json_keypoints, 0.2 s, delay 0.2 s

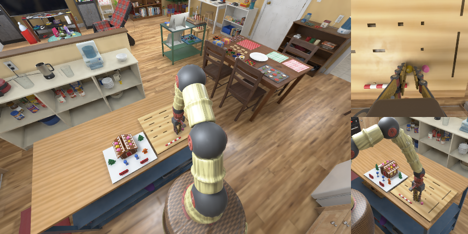R 522 -229 900, -1 0 -100, -5 -100 0, 19. Base. Camera 41 144 1850, 50 -36 -78, -58 -81 0
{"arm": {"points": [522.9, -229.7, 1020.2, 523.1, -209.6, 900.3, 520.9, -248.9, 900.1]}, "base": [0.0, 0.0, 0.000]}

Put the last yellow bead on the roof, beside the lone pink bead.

{"arm": {"points": [524.5, -226.8, 1030.2, 524.1, -216.4, 910.3, 523.0, -236.4, 910.2]}, "base": [-0.1, -0.2, 0.000]}
